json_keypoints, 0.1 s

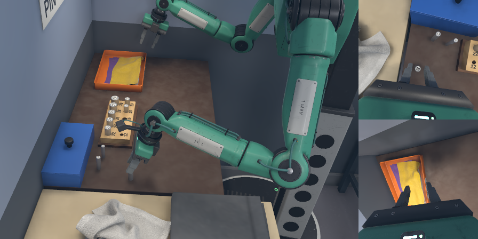R 634 -301 125, 31 6 -95, -93 -18 -31, 45. L 506 408 62, 37 7 -93, 19 -98 1, 32. Base. Camera 272 1252 899, 9 -80 -60, -98 -18 8
{"right": {"points": [596.7, -308.5, 239.0, 664.0, -295.7, 135.3, 603.4, -307.1, 114.9]}, "left": {"points": [461.7, 399.6, 173.0, 511.4, 382.0, 62.1, 501.5, 433.0, 61.7]}, "base": [0.0, 0.0, 0.000]}

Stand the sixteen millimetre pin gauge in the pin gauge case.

{"right": {"points": [596.8, -308.9, 239.0, 664.0, -296.0, 135.2, 603.4, -307.3, 114.8]}, "left": {"points": [461.8, 399.8, 163.0, 511.4, 382.1, 52.1, 501.4, 433.1, 51.6]}, "base": [-0.1, 0.1, 0.000]}
